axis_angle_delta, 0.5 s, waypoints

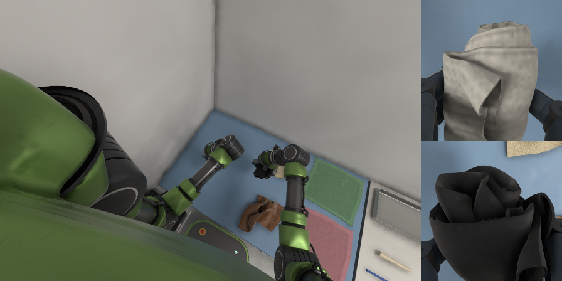R 490 -31 927, 0 0 -100, 0 -100 0, 22, tips 0 -20 145, 12 20 147, -12 19 146. L 411 191 927, 0 0 -100, 0 100 0, 22, tips 0 20 145, 12 -19 147, -12 -20 147. Base. Head 29 60. Camera 93 32 1757, 44 24 -86, 48 -88 0

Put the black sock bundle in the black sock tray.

right position: -0.1 0.0 0.0; gripper: 2.2; thumb: 0.0 0.1 -0.1; index: 0.0 0.0 0.0; middle: 0.0 0.0 0.0
left position: 0.0 0.1 0.0; gripper: 1.9; thumb: 0.0 -0.1 0.0; index: 0.0 0.1 -0.1; middle: 0.0 0.1 0.0
base: -1.3 -1.5 3.5
